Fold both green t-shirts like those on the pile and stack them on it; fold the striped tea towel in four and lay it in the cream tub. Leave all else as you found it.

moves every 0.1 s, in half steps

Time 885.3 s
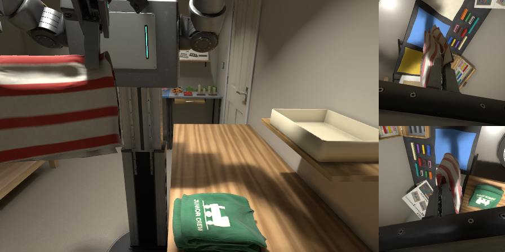C519 R423505326522591464471542586003e351428372 L461505339506590458529458414004e511417377

B517500500
B507500500
B501500504
B499500511
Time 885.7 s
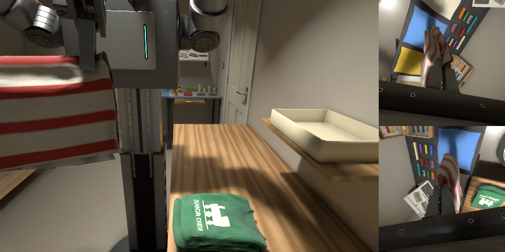C519 R424505322522591464470542586003e352428367 L462505335507590458530458414004e512417373

B499500520
B500500528
R504502494 L506502494 B500500537
B500500545
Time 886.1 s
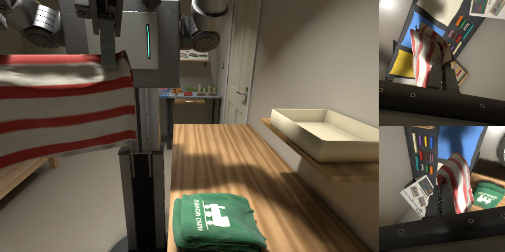C519 R434505321525590465464542583003e359428360 L471504337510590458536458417004e518417379

R506500500 B500500553
B500500559
L502498506 B500500566
B500500570
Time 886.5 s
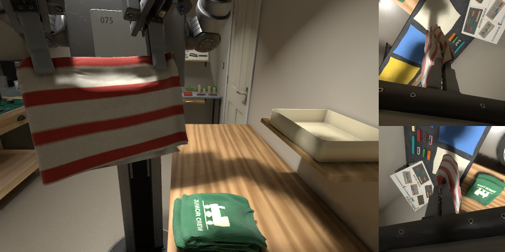C519 R457505321530590470451542576003e377428347 L491504343516590460549458424004e531417392

B500500576
B500500579
R502500500 B501500583
B501500585
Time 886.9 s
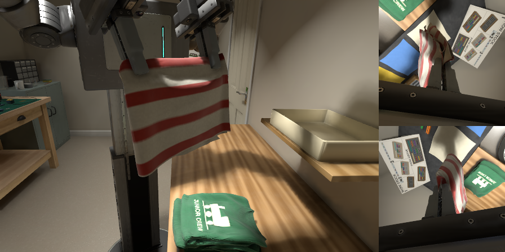C519 R488505327536590477435542564003e403428335 L515505355525590465565458437004e543417412

R502498504500498500500 B500500588
B500500590
B500500588
B500500589
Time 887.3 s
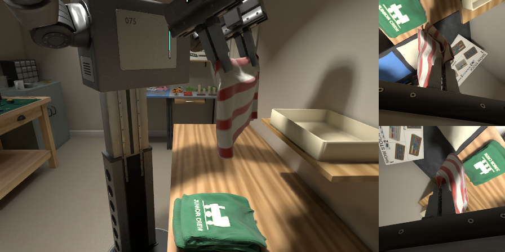C519 R516505339540591486422542547003e436428328 L536505373532590471577458452004e552417438

B500500586
B500500584
B500500580
B500500577
